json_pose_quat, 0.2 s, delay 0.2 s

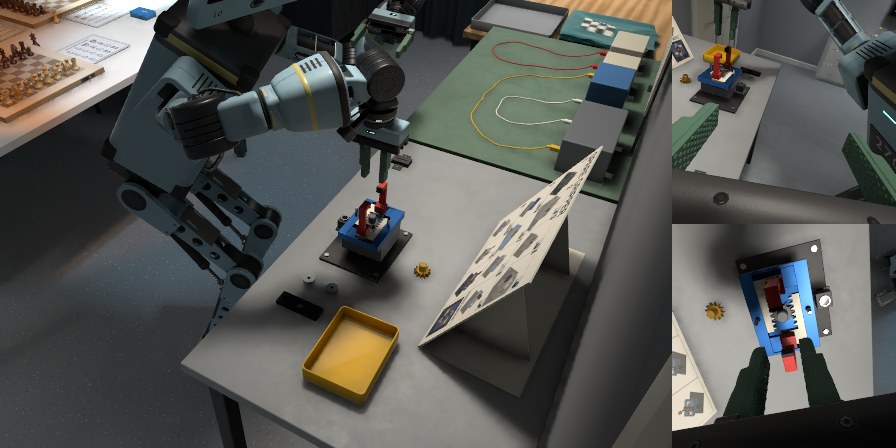R 520 -380 203, 0 1 -100, -94 33 0, 28. L 462 67 261, -27 -94 -21, -96 27 4, 110. Base. Camera 610 -1293 870, -13 74 -66, 98 18 0
{"right": {"position": [0.520, -0.380, 0.203], "rotation": [0.002, -0.580, 0.815, 0.002], "gripper": 0.028}, "left": {"position": [0.462, 0.067, 0.261], "rotation": [0.508, 0.481, -0.612, 0.368], "gripper": 0.110}, "base": [0.000, 0.000, 0.000]}

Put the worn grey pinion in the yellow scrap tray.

{"right": {"position": [0.521, -0.381, 0.125], "rotation": [0.001, -0.579, 0.815, 0.002]}}
